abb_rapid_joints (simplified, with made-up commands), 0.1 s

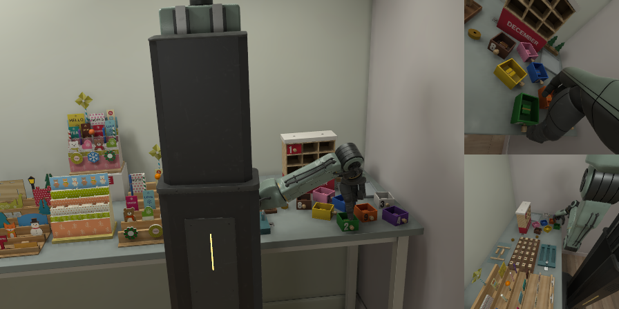R joints 90 7 110 34 -97 -65, 194 -453 72, -4 -11 -99, 96 -29 0, 51, tips 19 8 149, 19 104 150, 8 52 89, -13 48 79. Torso joints 665. Base. Camera -1219 -98 781, 94 3 -33, 1 -100 -5
MoveAbsJ [90.1,7.3,109.8,33.5,-97.4,-65.3], v10, fine, tool0;
g_MoveTo 50.9;
Set_thumb [19.3,8.2,148.8];
Set_index [19.1,104.2,149.8];
Set_middle [8.1,52.1,89.1];
Set_ring [-13.3,48.4,79.3];
Set_torso [665.4];
Set_base [0.0,0.0,0.0];

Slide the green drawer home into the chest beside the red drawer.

MoveAbsJ [90.1,6.5,111.0,31.7,-95.7,-57.3], v80, fine, tool0;
g_MoveTo 51.3;
Set_thumb [19.4,7.6,148.8];
Set_index [19.1,104.0,149.8];
Set_middle [8.1,52.5,88.9];
Set_ring [-13.3,48.7,78.4];
Set_base [0.1,0.0,0.0];
